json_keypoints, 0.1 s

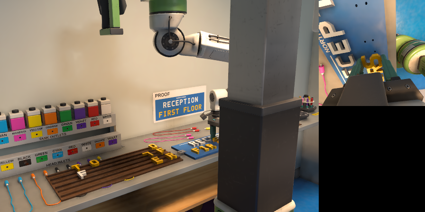R 427 -374 901, 0 0 -100, -100 0 0, 49. Base. Camera -552 637 1406, 81 -54 -23, -56 -83 -2
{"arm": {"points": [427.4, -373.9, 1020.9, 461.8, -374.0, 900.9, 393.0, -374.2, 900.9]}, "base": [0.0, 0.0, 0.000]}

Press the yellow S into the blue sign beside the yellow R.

{"arm": {"points": [427.6, -373.8, 1010.0, 457.2, -373.8, 890.0, 398.1, -374.0, 889.9]}, "base": [0.0, 0.1, 0.000]}
